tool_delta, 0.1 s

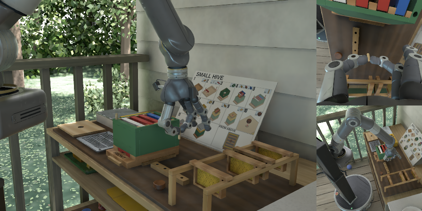R 68 310 966, 6 100 6, 73 -8 67, 3, tips 0 -15 157, 30 100 174, 0 11 159, -30 98 175. Base. Camera 445, 0 23 97, 100 0 0

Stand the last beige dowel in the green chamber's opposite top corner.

R536533483500500504497t500504498i500499501m500493497r500497501 B500500500
